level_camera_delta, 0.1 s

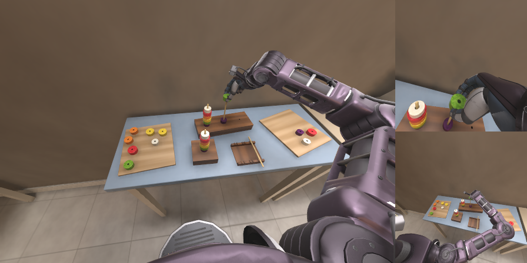R 121 313 456, -37 93 5, 13 0 99, 28, tips 13 19 104, 20 58 105, 5 59 105, -8 35 50, -18 34 45. Base. Camera 1354, 0 76 65, 100 0 0

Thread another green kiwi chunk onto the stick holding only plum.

R499506500501500497485t500507499i500497499m500497499r500500500l500500500 B500500500
